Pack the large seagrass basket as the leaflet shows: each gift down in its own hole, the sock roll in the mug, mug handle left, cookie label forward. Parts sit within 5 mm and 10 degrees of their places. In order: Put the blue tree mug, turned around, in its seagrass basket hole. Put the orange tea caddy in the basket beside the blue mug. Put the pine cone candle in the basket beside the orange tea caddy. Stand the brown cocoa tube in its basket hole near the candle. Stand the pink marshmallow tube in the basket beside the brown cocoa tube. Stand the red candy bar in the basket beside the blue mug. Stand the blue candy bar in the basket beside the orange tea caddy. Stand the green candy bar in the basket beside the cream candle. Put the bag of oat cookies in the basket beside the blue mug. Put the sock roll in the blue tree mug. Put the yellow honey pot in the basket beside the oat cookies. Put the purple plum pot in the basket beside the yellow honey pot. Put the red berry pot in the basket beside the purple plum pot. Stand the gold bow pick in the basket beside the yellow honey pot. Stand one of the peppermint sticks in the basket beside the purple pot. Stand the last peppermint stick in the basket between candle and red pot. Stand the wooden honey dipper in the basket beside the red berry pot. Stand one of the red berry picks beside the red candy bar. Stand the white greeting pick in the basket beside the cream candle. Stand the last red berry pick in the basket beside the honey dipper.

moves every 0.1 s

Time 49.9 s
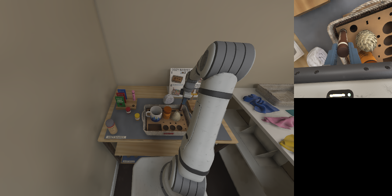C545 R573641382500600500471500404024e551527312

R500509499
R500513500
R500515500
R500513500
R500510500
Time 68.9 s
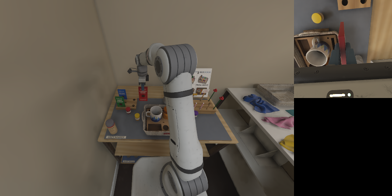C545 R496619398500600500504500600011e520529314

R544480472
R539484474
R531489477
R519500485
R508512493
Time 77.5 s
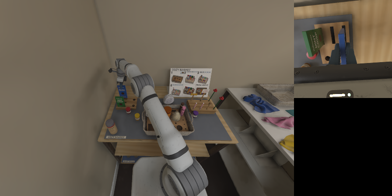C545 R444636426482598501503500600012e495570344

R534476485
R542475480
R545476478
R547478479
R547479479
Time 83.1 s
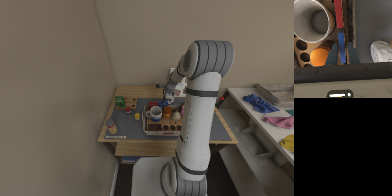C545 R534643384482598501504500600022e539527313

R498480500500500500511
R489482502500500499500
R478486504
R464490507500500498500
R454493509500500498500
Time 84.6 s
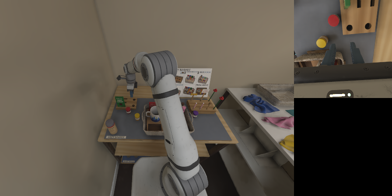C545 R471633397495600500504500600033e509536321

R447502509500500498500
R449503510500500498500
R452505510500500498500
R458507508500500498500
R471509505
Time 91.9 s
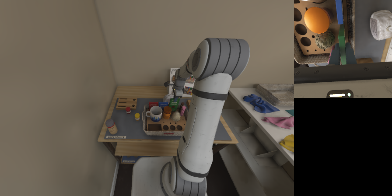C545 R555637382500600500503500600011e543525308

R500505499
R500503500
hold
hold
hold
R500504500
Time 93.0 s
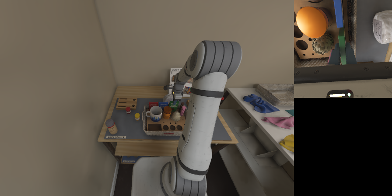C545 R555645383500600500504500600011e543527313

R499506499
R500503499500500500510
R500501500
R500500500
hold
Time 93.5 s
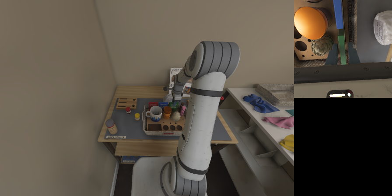C545 R555647383500600500504500600021e544528314

hold
hold
R500494500
R500488500
R500481500
R500479503500500500540
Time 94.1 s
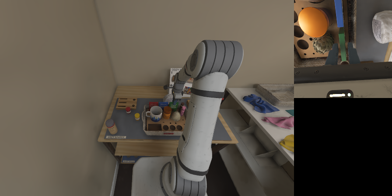C545 R555642383500600500504500600021e543526311

R498480513500498499540
R496485525500496497540
R494493538500495494540
R492501546500493493535
R491509549500493493500
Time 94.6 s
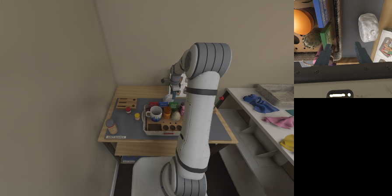C545 R553636397507600500496500600059e541530319

R492515548501493493500
R493520542501494494500
R494523533501495495500
R496520521501496497500
R498514510
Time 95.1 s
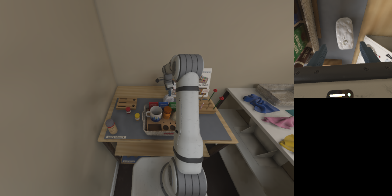C545 R550646417517599501486501599076e537544335

R500507502
hold
R500500500
R500499500
R500500500
R500505499500499500500
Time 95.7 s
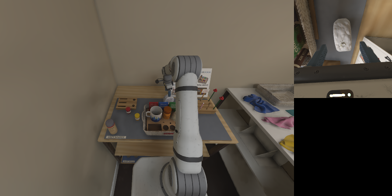C545 R550648418517599502486500599076e537545336

R501511499500498500500
R501518499501498500500
R500523499501498500500
R500525499
R500524500
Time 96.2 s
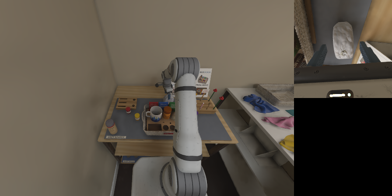C545 R550656417517599503483500598076e538548339

R500519500
R500514499
R500507499
R500503500
hold
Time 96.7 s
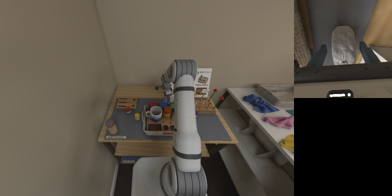C545 R550664417517599503482500598076e538551342

R500500500500500500460
R500499500500500500460
R500499500500500500460
R500499500500500500460
R500500500500500500460
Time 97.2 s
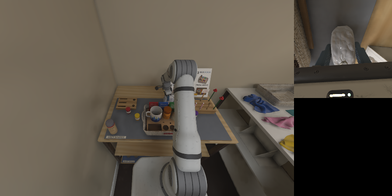C545 R550664418517599503482500598050e538551342

R500500499500500500490
R500500499500500500490
R500500499500500500490
hold
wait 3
R500493500
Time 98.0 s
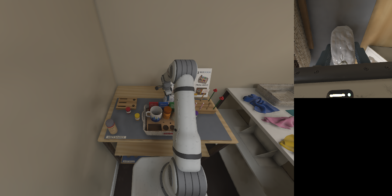C545 R550664417517599504482499598049e538551341

R500484499
R499467499
R498454496
R495446491500501500500
R492446484500502500500
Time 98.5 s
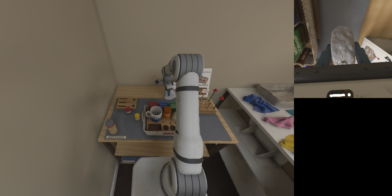C545 R549646415517599503483500599049e537542334

R488448477500502500500
R485452471499502499500
R481459465499503499500
R478466459500504500500
R476474454500504500500
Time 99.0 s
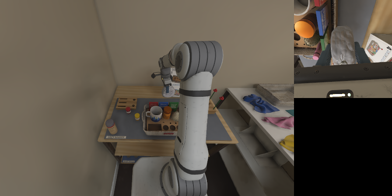C545 R539622397517598503489499599049e533527314

R475480451500504500500
R474488450499504500500
R473493449499504500500
R472499448499504500500
R472503448500505500500
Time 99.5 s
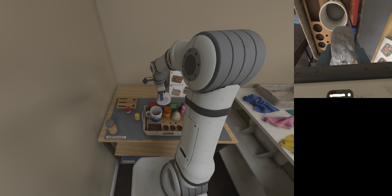C545 R524618371518598501496500600049e530518292

R473507448500505500500
R473511449499504501500
R475516453499503501500
R478520459499503500500
R485521472499503500500
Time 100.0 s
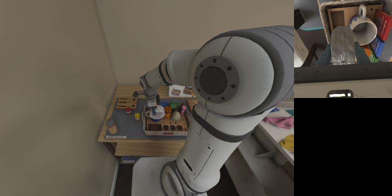C545 R511626347518598500503500600049e530515278

R492522485
R497529494
R499536498
R500536499
R500531499
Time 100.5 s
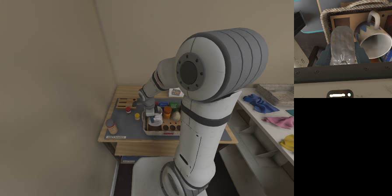C545 R510642345517599499504501600049e526517286

R500524499
R500518499
R500509500
hold
R500499500
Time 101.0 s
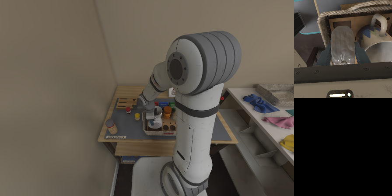C545 R510649345517599499504500600049e523519292

hold
R500500500
R501503500
R501507499500499500500
R501509499
R500509500
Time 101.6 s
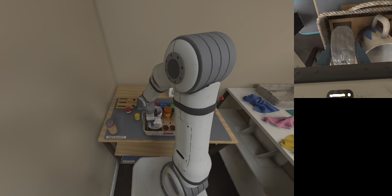C545 R510651345517599499503500600049e522519294

R500508500
R500508500
R500509499
R500509499
R500508500
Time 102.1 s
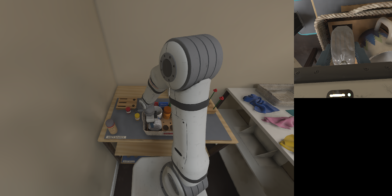C545 R510656344517599499503500600049e520521299

R500506500
R501503500
hold
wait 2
R499500500500500500510
hold
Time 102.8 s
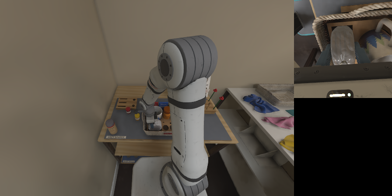C545 R511658345517599499503500600049e519522300

R500500500
hold
hold
hold
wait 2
R500493500
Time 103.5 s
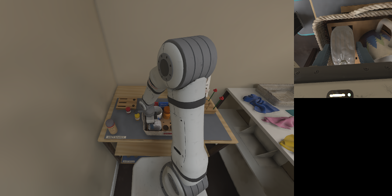C545 R510658345517599499503500600059e519522300

R500486500
R500475500
R500469500
R499472500
R497480500500500500522
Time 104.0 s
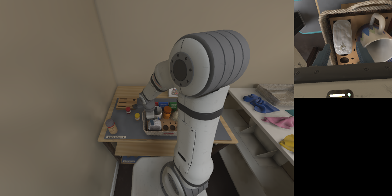C544 R510645345517599499503500600059e524518290

R486487500
R473492500500500502500
R459496499500500503500
R450499499500500503500
R446500498500500503500
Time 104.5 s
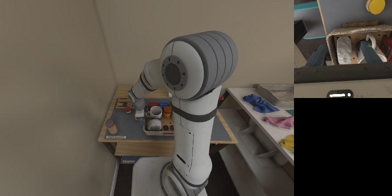C545 R491642344514599500503500600081e519518289

R445500498500500504500
R445499498500501505500
R446499498500501504500
R446498498500500504500
R445497499500500504500
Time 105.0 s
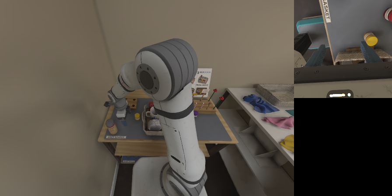C545 R463641344507600500503500600081e508522293

R445495499500500505500
R446495498500500504500
R450496498500500504500
R457499499500500504500
R470503500
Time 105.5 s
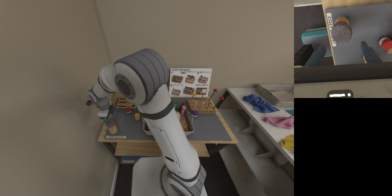C545 R439639344501600500503500600081e496527296

R484506500
R494504500
hold
R500500500
hold
hold
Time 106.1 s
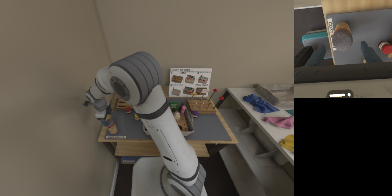C545 R434641344500600500503500600081e493529297

R500504500
R500509499
R500516499
R500520499
R500522499500501501500
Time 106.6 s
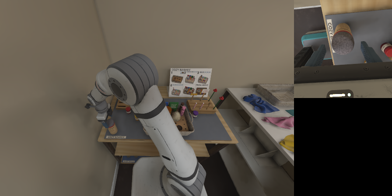C545 R434646344500600500503500600081e491531299

R500521499
R501517499500500500500
R501512500
R500506500
R500502500
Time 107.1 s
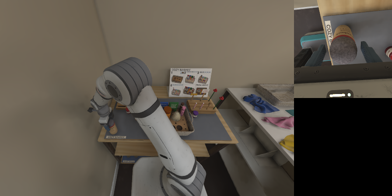C545 R434655343500600500504500600081e488534301

hold
R500500500500500500460
R500500500500500500460
R500500500500500500460
R500500500500500500460
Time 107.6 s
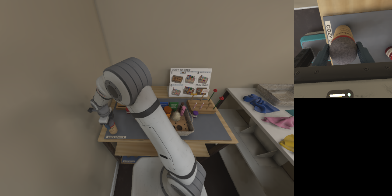C545 R434655343500600500504500600057e488534301

R500500500500500500460
R500500500500500500490
R500500500500500500490
R500500500500500500490
R500500500500500500490
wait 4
R502493500
R505486501
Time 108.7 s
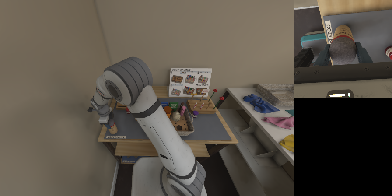C545 R435653343500600500504500600055e488534301

R515477505
R526470508
R536466511
R541467512
R544469513
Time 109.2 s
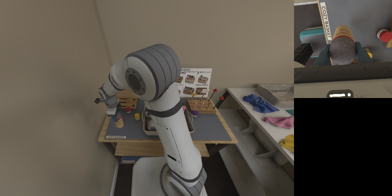C545 R451638348499600500504500600055e502525296

R545470513
R546472514
R547473514
R548475514
R549477515
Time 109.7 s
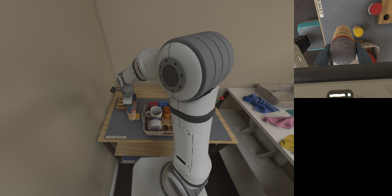C545 R476624355499600500504500600055e518518289

R549479515
R550480515
R551481515
R552483515
R551488515
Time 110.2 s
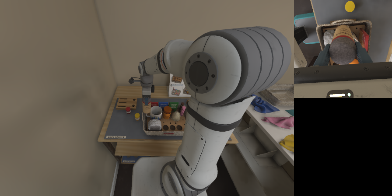C545 R503614362499600500504500600055e528516283

R550492515
R542499513
R530506509
R516511505
R506512502
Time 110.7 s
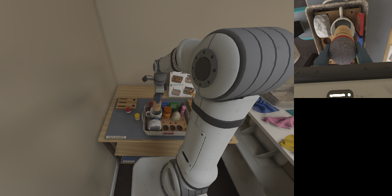C545 R519616367500600500504500600055e532516285

R501507500
R500502500
hold
hold
R498507500
R497516500
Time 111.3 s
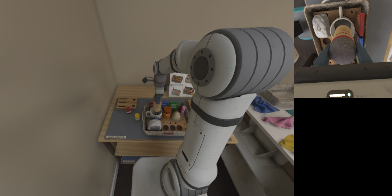C545 R519618367500600500504500600055e532516286

R498527500
R499536500
R500540499
R500539499
R500531500
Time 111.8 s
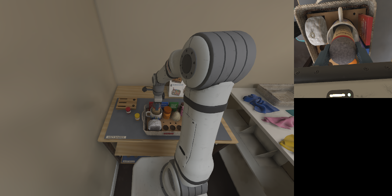C545 R518636367500600500504500600055e530519296

R500522500
R500515499
R500511499
R500506500
hold
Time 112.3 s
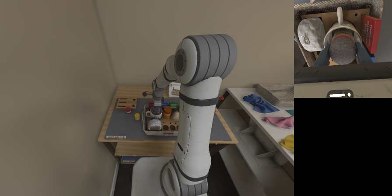C545 R518645367500600500504500600055e529521302

hold
hold
R500499500500500500510
hold
R500500499
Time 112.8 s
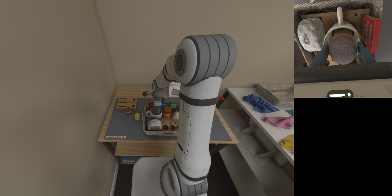C545 R518645367500600500504500600065e529521302

hold
R500500500
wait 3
R500494500
R500487500
R500478500
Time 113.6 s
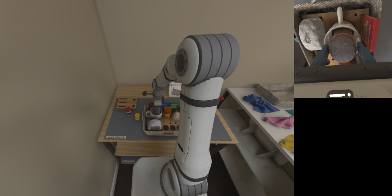C545 R518642367500600500504500600065e529521300

R499472500
R496474500500502500500
R490480501500504500500
R477489503499509500500
R465496505500514500500
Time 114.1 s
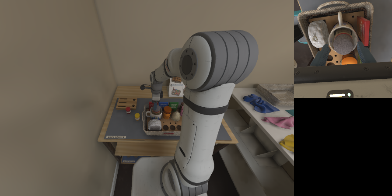C545 R513631367500600500511500599065e529519294

R457506506500516500500
R454515506500517500500
R455524505500517500500
R458531505500516501500
R463537504500515501500
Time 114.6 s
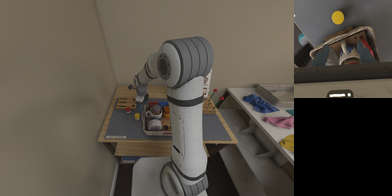C545 R493638370501600500537500593065e518524304

R469541504500512501500
R477543502500509501500
R485540501501506501500
R493530500
R498519500
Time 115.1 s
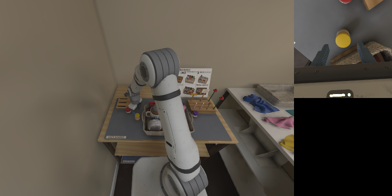C545 R480660372500600500553500585065e508533316

R500509500500500500500
hold
hold
hold
R501504500
R501510500
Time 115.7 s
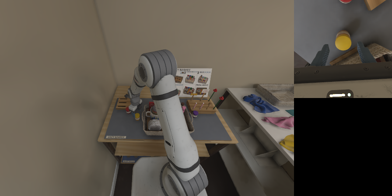C545 R480663372500600500553500585065e507535318

R501517500
R501520499
R500518499
R500513500
R500507500
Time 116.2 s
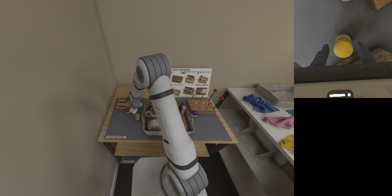C545 R480672372500600500553500585065e505539323

hold
hold
R500500500500500500460
R500500500500500500460
R500500500500500500460
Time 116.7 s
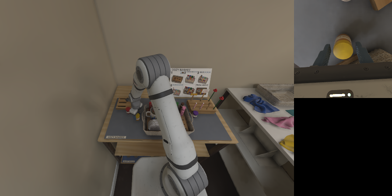C545 R480673372500600500553500585053e504540323

R500500500500500500460
R500500500500500500460
R500500499500500500490
R500500499500500500490
R500500500500500500490
R500500500
hold
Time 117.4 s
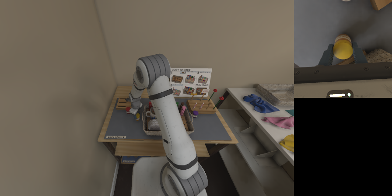C545 R480673372500600500553500585041e504540323

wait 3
R500493500
R500485500
R500476500
R500470500
R500464500
